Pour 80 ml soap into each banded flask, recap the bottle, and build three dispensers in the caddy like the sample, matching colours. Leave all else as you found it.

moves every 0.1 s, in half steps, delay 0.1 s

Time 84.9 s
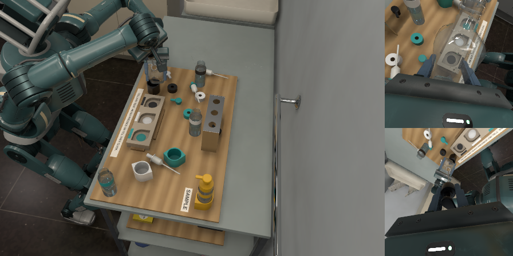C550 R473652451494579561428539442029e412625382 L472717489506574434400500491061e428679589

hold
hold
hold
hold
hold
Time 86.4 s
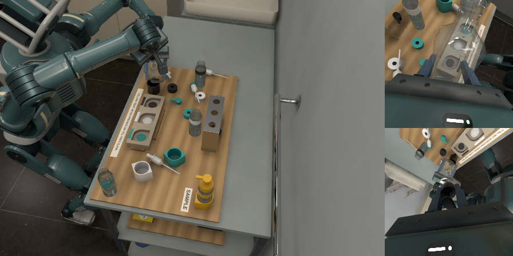C550 R472660457494579561429539442029e413625383 L472712485506575434400500491061e432677586

R498542533 L502468475
R497542531 L502468477
R497538529 L502472479
R496528521 L501480484
R498518513 L500486490
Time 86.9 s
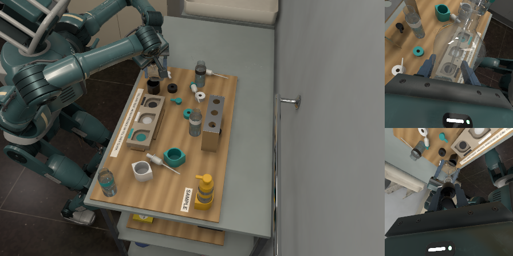C550 R472670465494579561428539442029e416627385 L473704479506574434400500491061e437673582

R499508506
L500498498
hold
hold
hold
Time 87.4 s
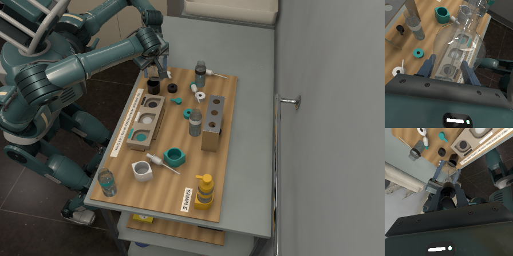C550 R471671466494579561428539442029e416627385 L473703479506574433400500491061e437672582

hold
hold
hold
hold
hold
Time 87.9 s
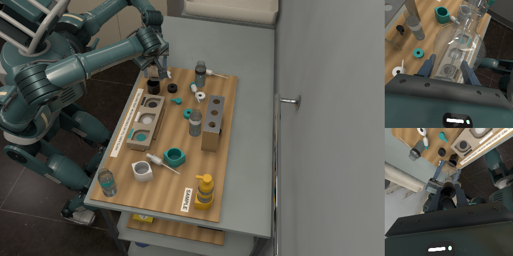C550 R472671466494579561428539442029e416627385 L473703479506574433400500491061e437672582

hold
hold
hold
hold
hold
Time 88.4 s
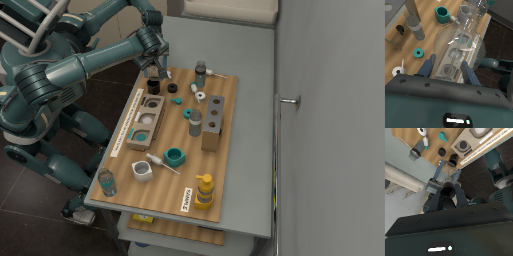C550 R472671466494579561428539442029e416627385 L473703479506574433400500491061e437672582

hold
hold
hold
R500502502
R499506506
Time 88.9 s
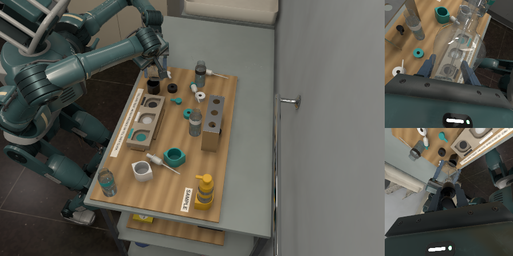C550 R472671466494579561428539442029e416627385 L473703479506574433400500491061e437672582

R498512511
R498516514
R498518514
R498520514
R498518514
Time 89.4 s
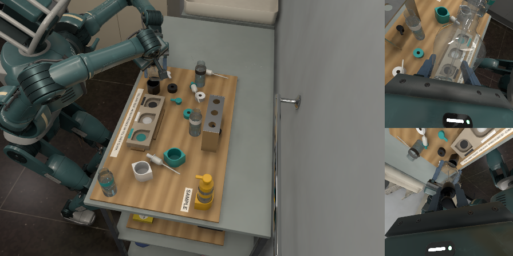C550 R471675469494579561428539442029e418627387 L473703479506574434400500491061e437672582

R498518514e502498510
R497520515500500500500
R496520513498502502500
R496518511497518517500
R496516511496538533500
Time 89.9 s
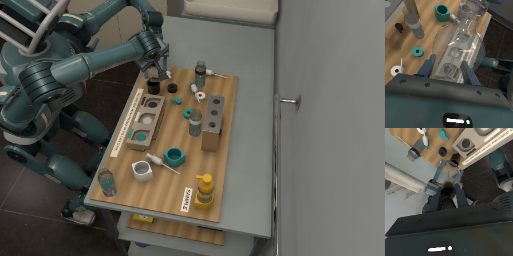C550 R471678471495579562424536447029e418627388 L473704479506574433400500491061e437673582

R499506504496558545500
R498502502496570556500e491488518
R498502502494576560500e497498509
R498502502495578562500e502502502
R498502500495578564500
